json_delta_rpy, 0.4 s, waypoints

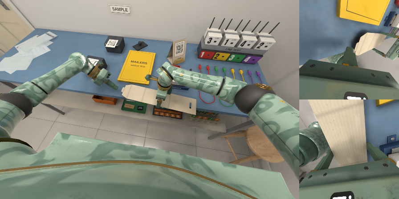R 450 3 825, 2 6 -100, 100 -6 2, 103. L 466 274 842, -5 -64 -76, -5 -76 64, 0. Base. Camera 128 11 1365, 48 8 -87, 16 -99 0

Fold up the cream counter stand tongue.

{"right": {"position": {"x": 1.6, "y": -0.7, "z": 2.5}, "rotation": {"roll": 0.1, "pitch": -0.5, "yaw": -0.5}, "grip": 0.91}, "left": {"position": {"x": 1.7, "y": -8.8, "z": -15.7}, "rotation": {"roll": 0.0, "pitch": 0.0, "yaw": 0.3}}, "base": {"forward": -0.1, "left": 0.1, "turn_left": 0.0}}
